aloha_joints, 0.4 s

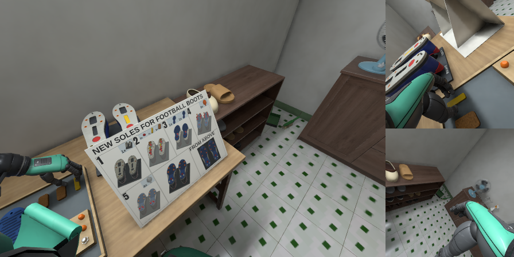R joints -2 128 36 89 117 -77 21, 480 -335 551, 0 0 -100, 100 0 0, 96, tips 15 -12 123, 21 106 124, 4 106 125, -13 107 122, -28 104 102. L joints 97 125 -120 97 128 -50 -85, 209 563 46, -2 1 -100, -84 55 2, 24, tips 15 -27 125, 23 -66 126, 6 -67 125, -10 -40 66, -21 -39 60. Torso joints 261. Base. Head 20 39. Camera 126 29 557, 66 27 -70, 34 -94 -4
[1.688, 2.185, -2.089, 1.690, 2.226, -0.874, -1.481, 0.25, 0.015, -0.027, 0.125, 0.023, -0.066, 0.126, 0.006, -0.067, 0.125, -0.010, -0.040, 0.066, -0.021, -0.039, 0.060, -0.032, 2.236, 0.634, 1.546, 2.046, -1.343, 0.361, 1.00, 0.015, -0.012, 0.123, 0.021, 0.106, 0.124, 0.004, 0.106, 0.125, -0.013, 0.107, 0.122, -0.028, 0.104, 0.102, 0.261, 0.000, 0.000, 0.000, 0.349, 0.681]

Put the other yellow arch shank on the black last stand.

[1.716, 2.165, -2.148, 1.662, 2.239, -0.844, -1.504, 0.25, 0.015, -0.027, 0.125, 0.024, -0.067, 0.126, 0.006, -0.067, 0.125, -0.010, -0.040, 0.066, -0.021, -0.039, 0.059, -0.033, 2.237, 0.634, 1.545, 2.047, -1.343, 0.361, 1.00, 0.015, -0.012, 0.123, 0.021, 0.106, 0.124, 0.004, 0.106, 0.125, -0.013, 0.107, 0.122, -0.028, 0.104, 0.102, 0.261, 0.000, 0.000, 0.000, 0.349, 0.680]
